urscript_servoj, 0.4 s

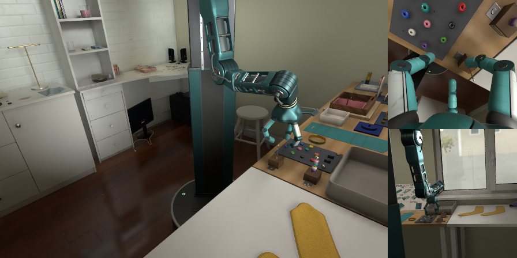R joints -38 6 92 40 -106 84, 291 248 70, 1 0 -100, 80 -61 1, 62, tips 0 -48 152, 31 18 142, -30 17 142. Torso joints 777. Base. Camera 1019 -12 501, -89 -7 -45, -6 100 -5
servoj([-0.6585, 0.1111, 1.6121, 0.6964, -1.8545, 1.4671])
rq_move(147)
set_thumb([0.000, -0.048, 0.152])
set_index([0.031, 0.018, 0.142])
set_middle([-0.030, 0.017, 0.142])
set_torso([0.777])
set_base([0.000, 0.000, 0.0000])

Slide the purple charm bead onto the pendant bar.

servoj([-0.7395, 0.1003, 1.5734, 0.6931, -1.7965, 1.4600])
rq_move(203)
set_thumb([0.000, -0.027, 0.136])
set_index([0.015, 0.008, 0.136])
set_middle([-0.019, 0.011, 0.136])
